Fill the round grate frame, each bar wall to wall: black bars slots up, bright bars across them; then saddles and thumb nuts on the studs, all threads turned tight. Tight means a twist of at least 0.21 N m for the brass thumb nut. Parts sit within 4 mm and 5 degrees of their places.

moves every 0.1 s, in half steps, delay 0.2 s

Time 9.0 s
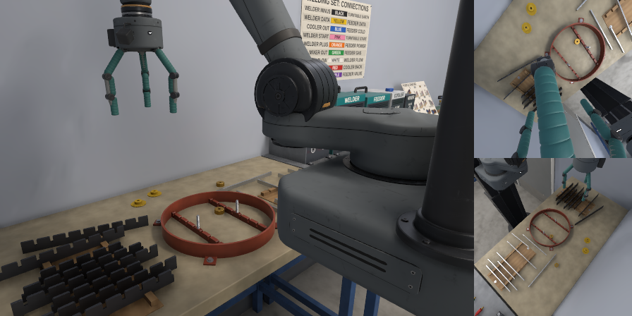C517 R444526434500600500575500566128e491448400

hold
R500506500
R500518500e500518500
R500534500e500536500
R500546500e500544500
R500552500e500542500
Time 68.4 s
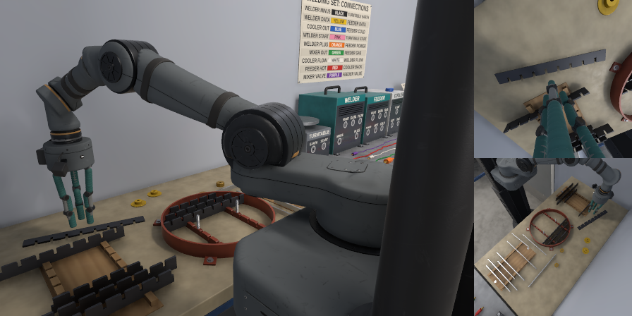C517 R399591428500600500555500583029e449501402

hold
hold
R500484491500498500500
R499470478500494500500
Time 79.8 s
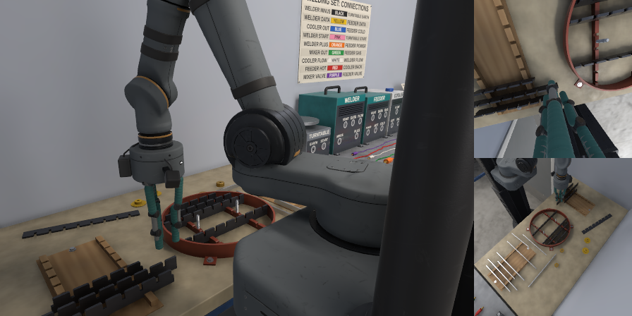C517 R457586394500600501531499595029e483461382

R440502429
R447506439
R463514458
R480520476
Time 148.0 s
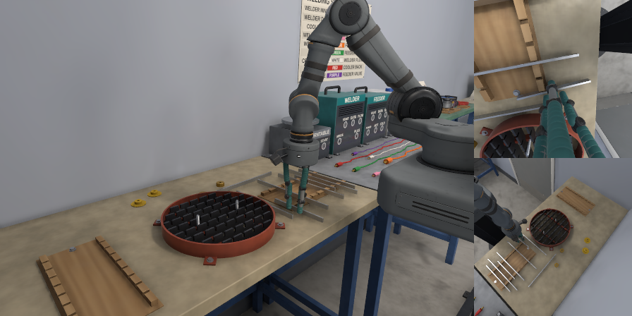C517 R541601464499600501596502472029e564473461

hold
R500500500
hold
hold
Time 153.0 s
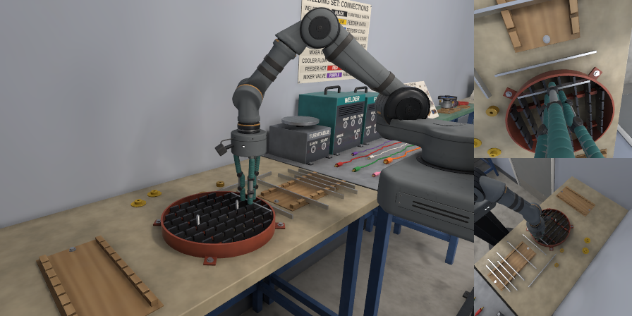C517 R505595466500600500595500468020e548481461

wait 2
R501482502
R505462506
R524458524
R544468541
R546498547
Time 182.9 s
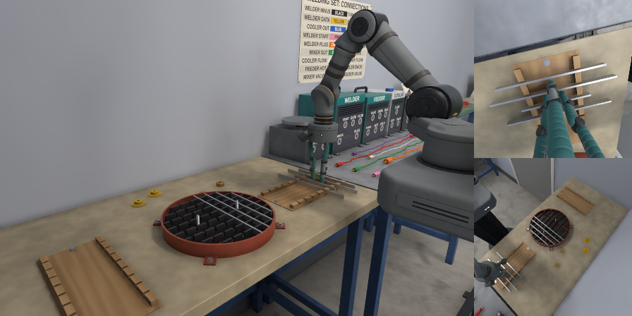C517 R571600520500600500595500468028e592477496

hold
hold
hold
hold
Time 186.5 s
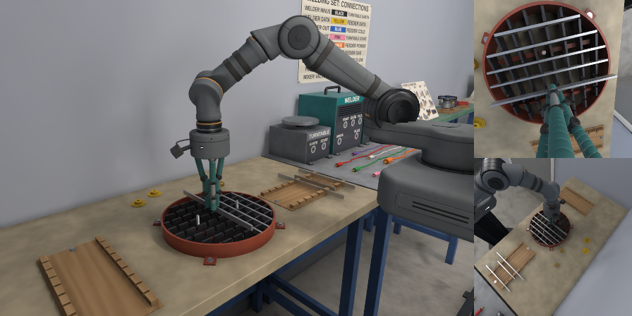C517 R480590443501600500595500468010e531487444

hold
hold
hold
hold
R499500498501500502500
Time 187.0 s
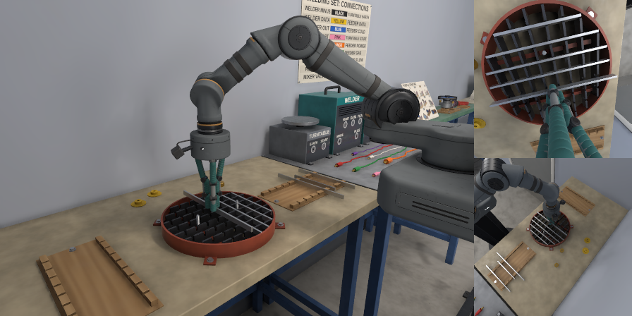C517 R480590443500600500595500468010e531487445

R499504498504500503500
R499508498
R499508498
R498508501
R500508500
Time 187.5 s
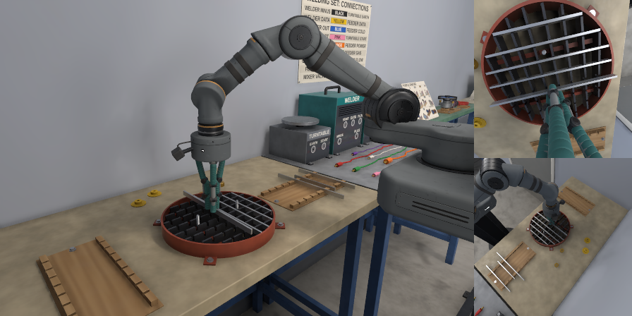C517 R480591443499600501595502468010e532487444

R502506499
R503504496
R501504497
R502506499
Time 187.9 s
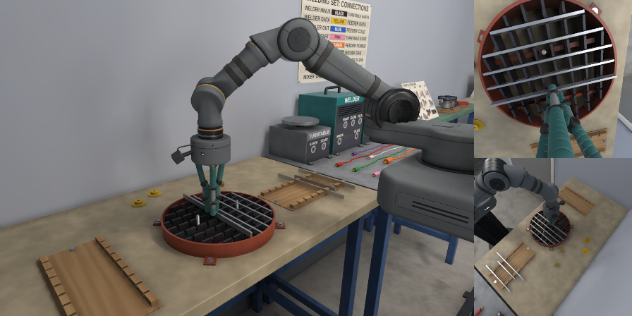C517 R480593443499600501595502468010e531488444

R500506500497500499500
R500504500496500497500
R500504500
hold
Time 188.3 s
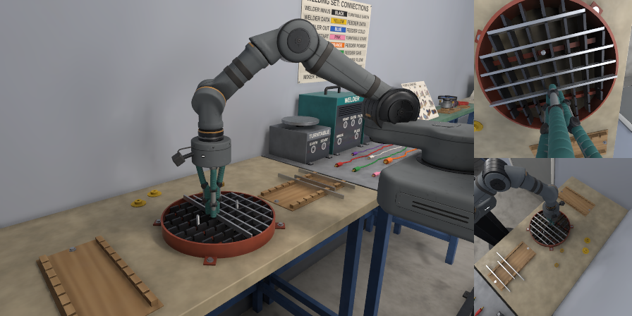C517 R480594442499600501595501468010e531489444

R500498500
hold
hold
R500500500500500500510
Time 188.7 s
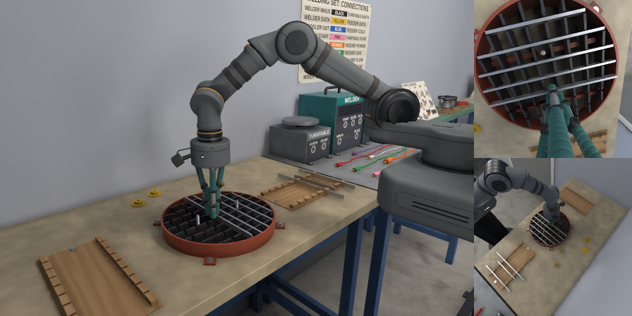C517 R480595443500600500595500468010e530489444

hold
hold
hold
hold
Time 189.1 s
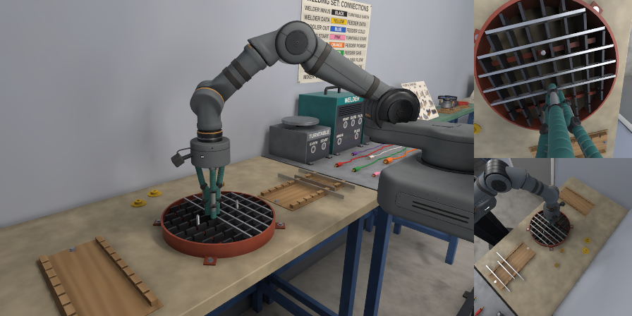C517 R480595443500600500595500468016e530489444

hold
R504478503
R511456508500500500507
R534456530e540466523
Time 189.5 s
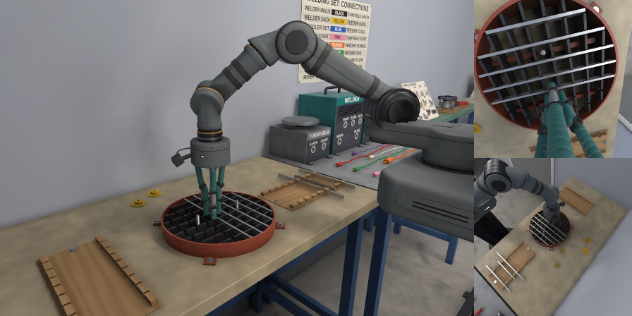C517 R481594443500600500595500468021e530489444

R561468551e554466539
R574484565
R580496567
R580500567
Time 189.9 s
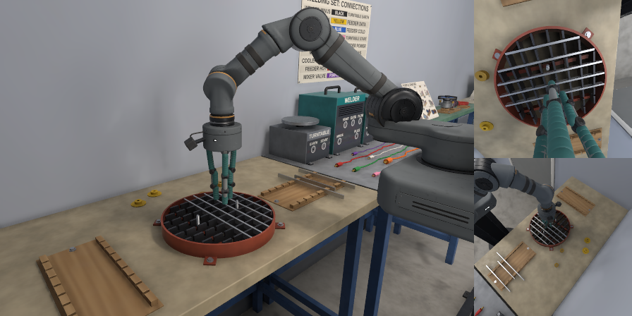C517 R490586451499600500595501468028e538482449

R580500567
R580500568
R581500570
R580498567
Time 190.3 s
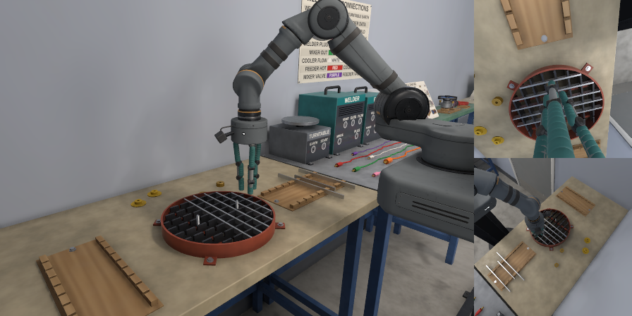C517 R508586466499600500595501468028e552476459

R581500566
R582500568
R580500568
R580500568499502498500
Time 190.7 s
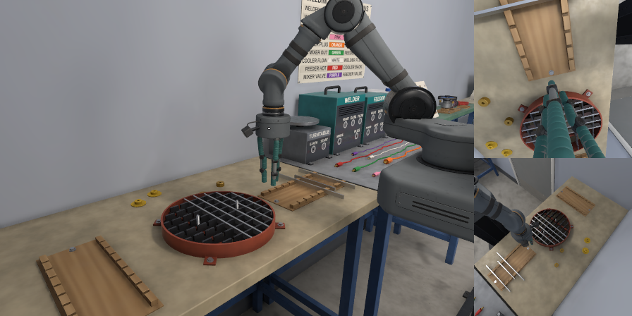C517 R525586481499600500595501468028e565471468

R580500567
R580500568
R578502567
R572512559
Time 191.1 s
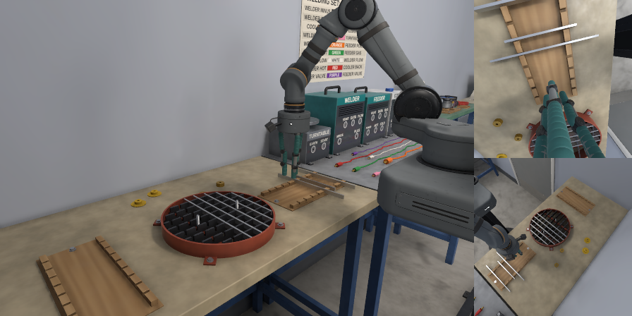C517 R543586496500600499595500468028e577469476

R560524549
R536532530
R514534511
R502522504
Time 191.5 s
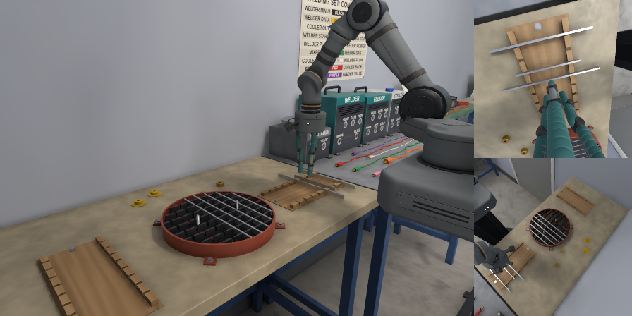C517 R558589508500600499595500468028e586469484

hold
hold
hold
hold
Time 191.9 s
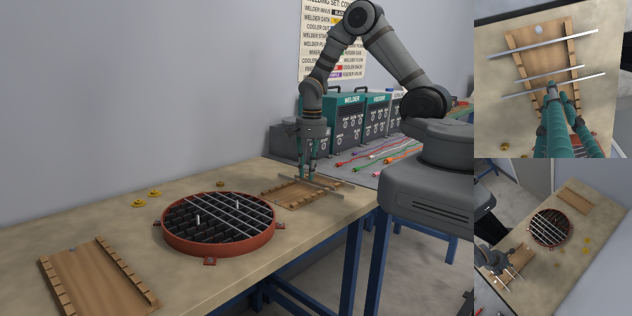C517 R559593509500600500595500468028e585472487

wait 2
R500516500
R500532500e492520511
R500534500
R500526500500498500500
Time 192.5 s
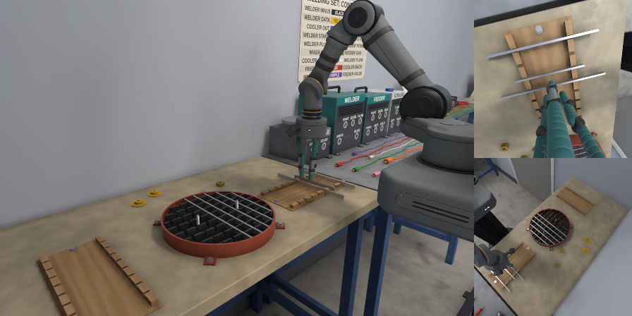C517 R559594509500600500595500468028e584473488

R499514498
hold
hold
R500500500501500502472
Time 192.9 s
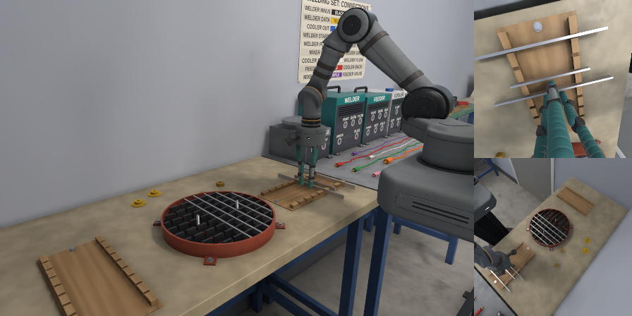C517 R559600509501600500595499468028e582477490

hold
hold
hold
hold
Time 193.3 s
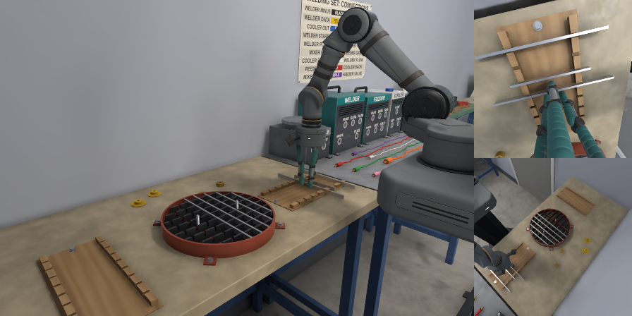C517 R558600509500600500595500468024e583476489

hold
hold
hold
hold
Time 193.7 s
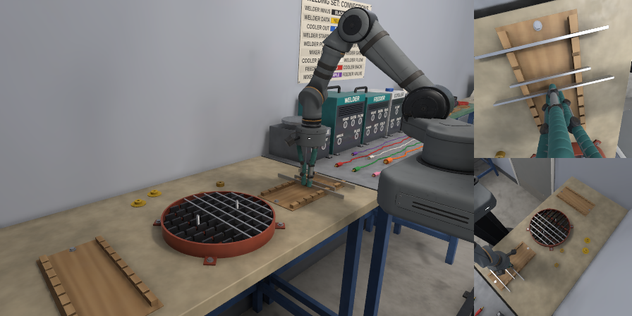C517 R558600509500600500595500468011e583476489

hold
R500474500
R499450498
R488432488
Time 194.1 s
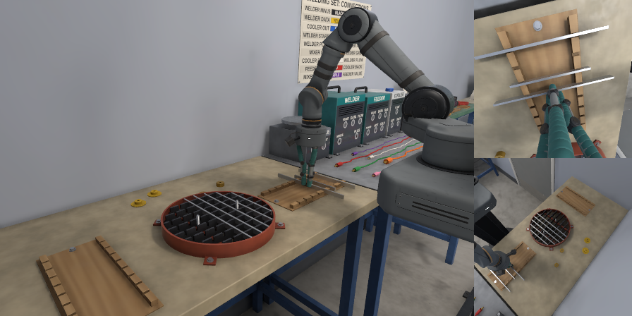C517 R558600509500600500595500468011e583476489

R470428474
R444454456
R425486438
R418500432
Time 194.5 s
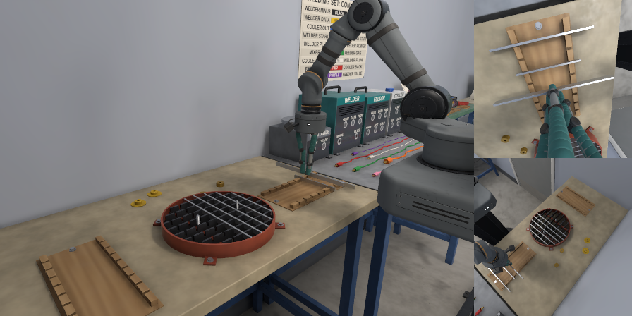C517 R556587506499600500595501468010e587469482

R418500432
R420500432500500500500
R419500430
R417500431
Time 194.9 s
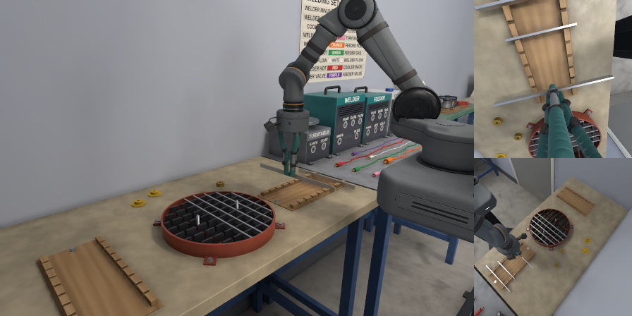C517 R538585492500600500595500468010e575469475

R420500432
R420498432
R420498432
R420500432e449524462
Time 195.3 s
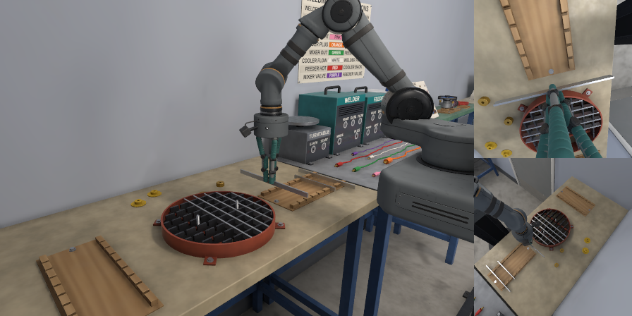C517 R520585476501600500595499468010e562471466

R420500433
R420500433
R418500432
R418500432
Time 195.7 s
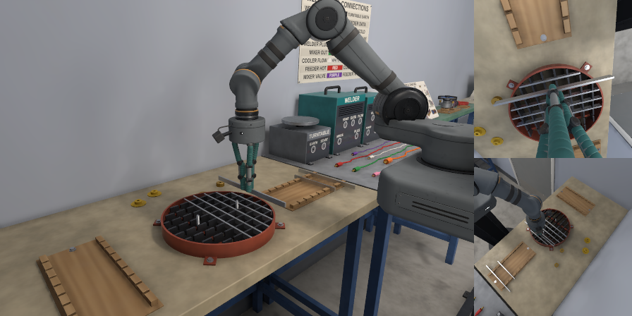C517 R502585461501600500595499468010e549477457

R420500433
R424502436
R434506443
R456518463
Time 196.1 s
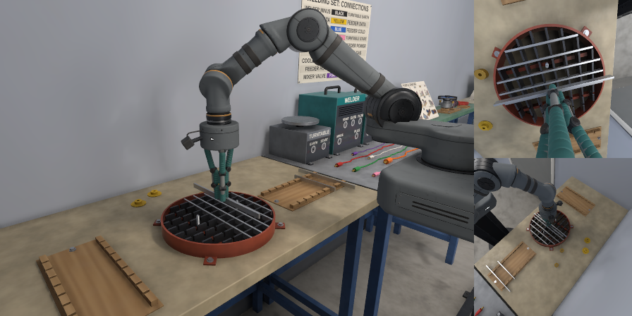C517 R486585448501600500595499468010e535484447

R479526483
R495518498
R498504501
hold
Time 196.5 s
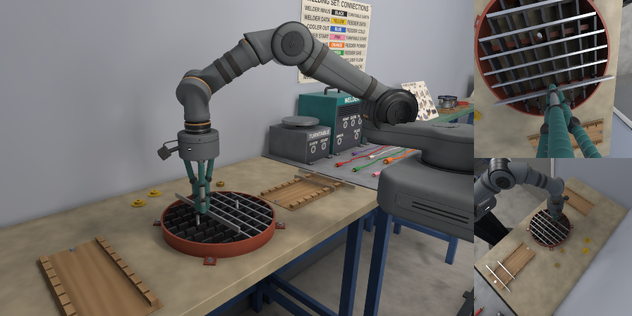C517 R474589437501600500595499468010e527491440

hold
hold
hold
hold
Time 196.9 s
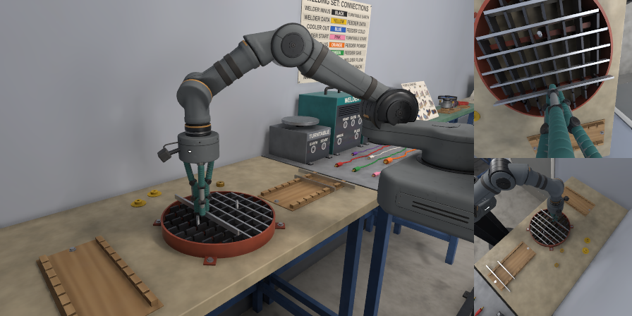C517 R474590437500600500595500468010e527491440

R500502500501500502500
R499506498504500503500
R500508500504500503500
R500510500
R498508501
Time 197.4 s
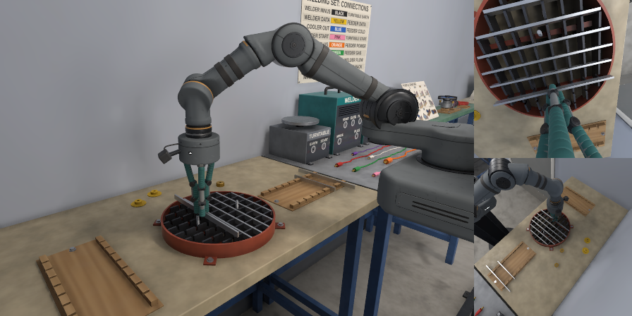C517 R474591437499600501595502468010e527491440

R500506500
R502506499
R504506498
R501504497
